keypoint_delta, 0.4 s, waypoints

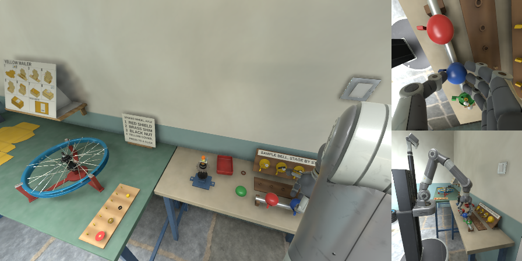R 443 650 331, 0 100 0, 61 0 80, 42, tips 0 -34 176, 30 26 177, 0 32 178, -30 26 177. Base. Camera 735, 0 62 78, 100 0 0

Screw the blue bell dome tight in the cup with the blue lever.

R500499498496500549506500455t500503499i500501500m500493498r500500500 B500500500
